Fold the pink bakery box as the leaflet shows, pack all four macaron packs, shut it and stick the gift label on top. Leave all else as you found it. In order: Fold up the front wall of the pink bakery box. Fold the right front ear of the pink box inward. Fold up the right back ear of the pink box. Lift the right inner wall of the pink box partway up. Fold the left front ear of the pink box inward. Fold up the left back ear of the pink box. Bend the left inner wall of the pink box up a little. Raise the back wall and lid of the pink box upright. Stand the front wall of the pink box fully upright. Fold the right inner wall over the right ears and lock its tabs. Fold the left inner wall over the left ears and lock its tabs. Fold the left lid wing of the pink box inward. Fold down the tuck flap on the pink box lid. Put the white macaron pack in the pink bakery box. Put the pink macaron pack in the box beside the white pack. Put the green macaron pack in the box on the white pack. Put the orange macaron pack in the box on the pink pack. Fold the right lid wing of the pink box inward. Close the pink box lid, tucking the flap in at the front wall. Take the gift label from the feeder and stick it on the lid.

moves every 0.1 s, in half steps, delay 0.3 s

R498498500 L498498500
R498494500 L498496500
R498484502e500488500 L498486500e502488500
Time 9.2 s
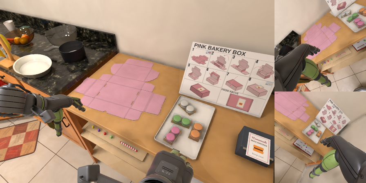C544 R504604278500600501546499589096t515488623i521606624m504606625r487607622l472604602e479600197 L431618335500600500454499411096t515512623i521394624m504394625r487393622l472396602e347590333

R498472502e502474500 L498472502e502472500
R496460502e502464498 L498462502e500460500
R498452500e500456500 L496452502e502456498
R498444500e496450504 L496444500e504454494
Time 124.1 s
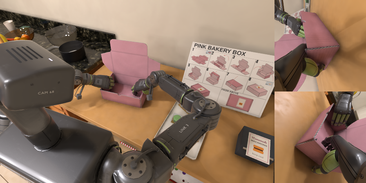C544 R495673418511595528406501534071t515503624i519589625m504589625r487584622l473586609e549616334 L443669438521571568405499531005t517463623i521443624m504442624r488442621l473441609e342628387

Lt501470485
L500496496t499475488i500511495m501503498
L500502498t498481492i500508497m501502499r500502499
L500510498504502496500t497486495i500505498m500500499
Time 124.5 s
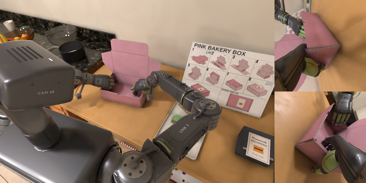C544 R495673418511595528406501533072t515502624i519589625m504589625r487584622l473586609e549616334 L443668438521570568405499531005t517463623i520444624m504442624r488442621l473441609e341628387

L500520496506502494500t496489496i499504499m499500500r500501500
L502522496506502494500t496490496i500503498m500499500
L500518496t496491497i500502499
Rt500501500 L500518496504502500500t496492497
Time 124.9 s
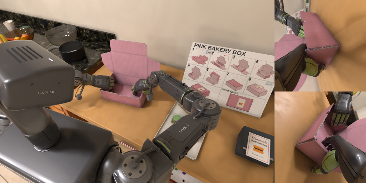C544 R495674418511595528406501534072t515502624i519589625m504589625r487584622l473586609e549616335 L443670438523569569405500531007t517464623i521443624m504442623r487442621l473441609e341629386

Li500501500
Lt497492497
L498522500t498495499i500501500
L496526500t500499500i500501500
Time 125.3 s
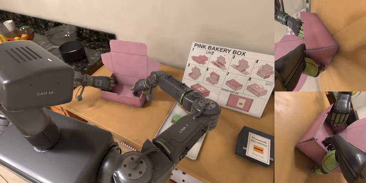C544 R495674418512595528406502534072t515502624i519589625m504589625r487584622l473586609e548616335 L444670438523569569405500531009t516466623i521443624m505441624r488443621l473441609e341629386

L494532500t501500500i500499500r500499500l500499500
L494538502t500499500
L492544502
L492544502
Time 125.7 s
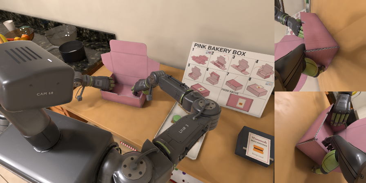C544 R495674418512595528406502534071t515503624i519589625m504589625r487584622l473586609e548616335 L444671438523568569405501531011t515468624i521442624m505441624r488443621l473441609e341629386

L492544502t501496499
Li500501500
Lt502495498
L490542503t503494498
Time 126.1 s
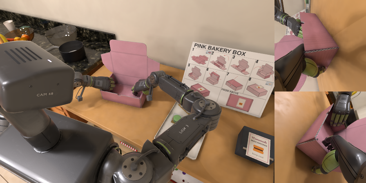C544 R495674418512595528406502534072t515503624i518590625m504589625r487584622l473586609e548616335 L444671438523569568405501532014t514470624i521441624m505441624r488442621l473440609e342630386

Lt503493498
L490536503508500498500t503500499i500493500m500494501r500490500l500492500
L492524502504500500500t503502499i500491500m500492501l500489500
L492508502502500500500t503503500i500491501l500491500
L494492502502500500500t501503500m500496501
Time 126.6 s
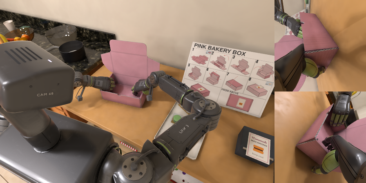C544 R495674418512595528406502534072t515503624i518590625m504589625r487584622l473586609e548616335 L444672438523570568405500532014t514470624i521442624m505441624r488442621l473440609e342630387

L494484500502500500500t499503501r500499500
L496488500t498502501
hold
Li500502500
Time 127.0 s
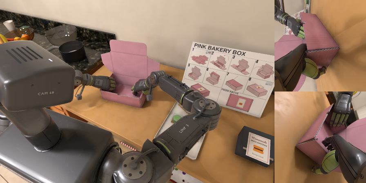C544 R495674418512595528406501534071t515503624i519589625m504589625r487584622l473586609e548616335 L444670437522572566405500532026t517473623i521431626m505433625r488432621l473429609e342629387

hold
Li499503499
hold
L500500500
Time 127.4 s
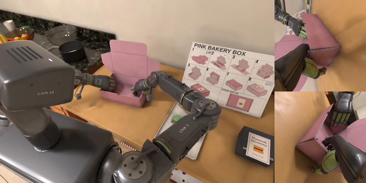C544 R495674418512595528406501534071t515503624i519589625m504589625r487584622l473586609e548616335 L443669437522571567405500532029t515475624i521430626m505432625r487432621l473429609e341628387

L500502500i500503500
hold
hold
hold
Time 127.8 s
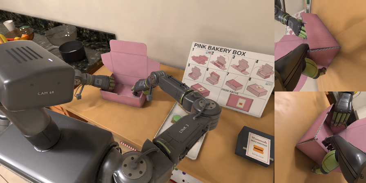C544 R495674418512595528406501534071t515503624i519589625m504589625r487584622l473586609e548616335 L443670438522571567405500532028t515475624i520431625m505432625r487432621l473429609e341628387

L500500500496500500500t500496500m499503500r500503500l500503500
L500502500490500501500t500493498i500504499m500502499r500506500l500507500
L500504500490500503500t501484496i500509498m500504499
L500506500490500503500t502478492i500513496m500505498
